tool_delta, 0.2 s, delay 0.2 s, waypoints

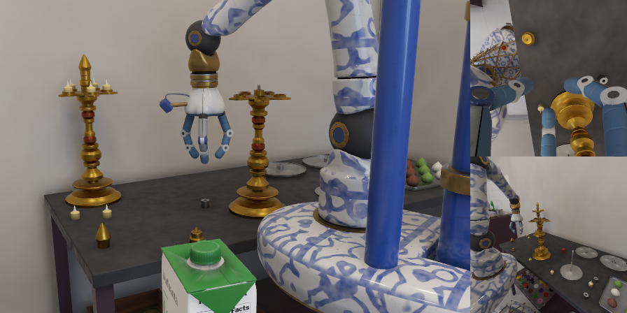R -64 257 1076, 1 100 0, 5 0 100, 44, tips 0 -30 146, 25 15 146, -26 15 146. Base. Camera 443, 0 24 97, 100 0 0

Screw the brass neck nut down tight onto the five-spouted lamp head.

R508440590500501435499t500500500i500500500m500500500 B500500500
